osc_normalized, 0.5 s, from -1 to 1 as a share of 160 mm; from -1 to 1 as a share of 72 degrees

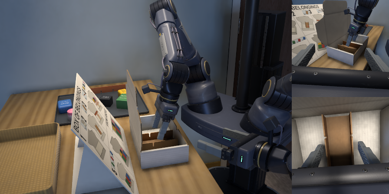R 453 -59 62, 27 -16 -95, -52 -85 0, 76. L 509 221 172, 3 -100 -7, -99 -2 -13, 110. Base. Camera 1075 589 586, -61 -69 -40, -74 67 -4

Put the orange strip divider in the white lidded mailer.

[-0.155, -0.511, 0.237, -0.076, -0.054, 0.009, -0.21, 0.000, 0.000, 0.000, 0.000, 0.000, 0.000, -1.00, 0.000, 0.000, 0.000]
